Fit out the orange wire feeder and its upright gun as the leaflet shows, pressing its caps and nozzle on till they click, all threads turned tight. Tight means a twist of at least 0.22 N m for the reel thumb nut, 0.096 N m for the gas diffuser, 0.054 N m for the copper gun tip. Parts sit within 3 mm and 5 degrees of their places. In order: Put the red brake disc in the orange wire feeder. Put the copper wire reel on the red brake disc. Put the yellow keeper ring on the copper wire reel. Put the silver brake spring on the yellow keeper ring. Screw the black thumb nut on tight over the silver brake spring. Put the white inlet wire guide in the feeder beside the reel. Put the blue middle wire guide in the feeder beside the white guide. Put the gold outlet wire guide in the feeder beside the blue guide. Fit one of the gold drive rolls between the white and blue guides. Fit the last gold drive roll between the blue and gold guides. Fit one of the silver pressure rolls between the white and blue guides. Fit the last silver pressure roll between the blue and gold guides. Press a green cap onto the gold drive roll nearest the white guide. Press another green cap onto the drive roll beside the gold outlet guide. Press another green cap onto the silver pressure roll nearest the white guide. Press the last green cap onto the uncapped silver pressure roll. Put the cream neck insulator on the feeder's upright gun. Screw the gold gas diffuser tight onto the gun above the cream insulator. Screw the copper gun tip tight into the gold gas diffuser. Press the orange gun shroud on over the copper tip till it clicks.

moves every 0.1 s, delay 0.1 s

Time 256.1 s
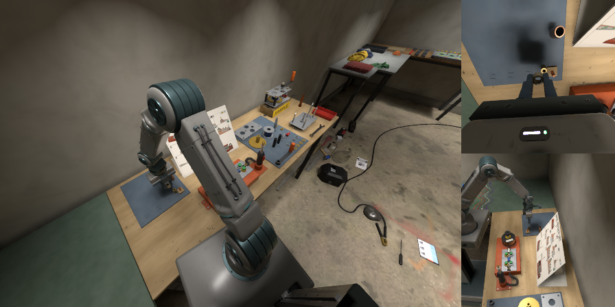C547 R424669354500600500572500570020e474542327

R552477519
R552477519
R552478519
R552478519
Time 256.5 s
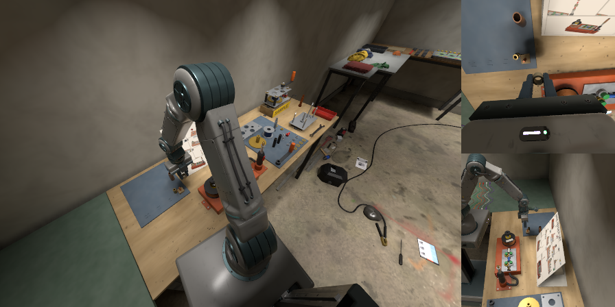C547 R444659361500600500572500570020e489534325

R553478519
R553478520
R553479520
R552479520
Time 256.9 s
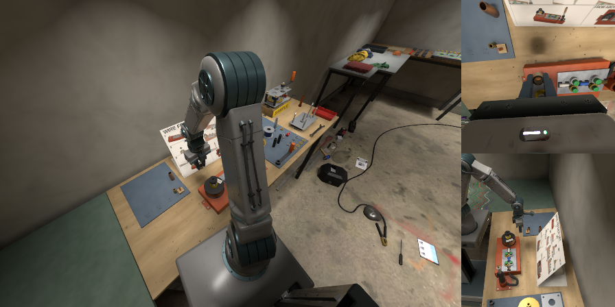C547 R465650370500600500572500570020e502529319

R552479519
R553480519
R554481519
R553481520
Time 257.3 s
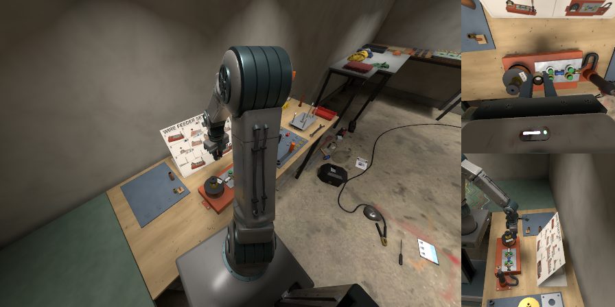C547 R487642378500600500572500570020e510526315

R553481520
R553481520500500500500
R554482520
R554484520e519504507
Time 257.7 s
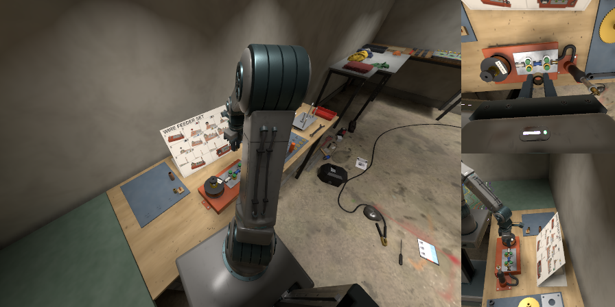C547 R508634386500600500572500570020e516526314

R554486520
R554488520
R547492517
R537497514
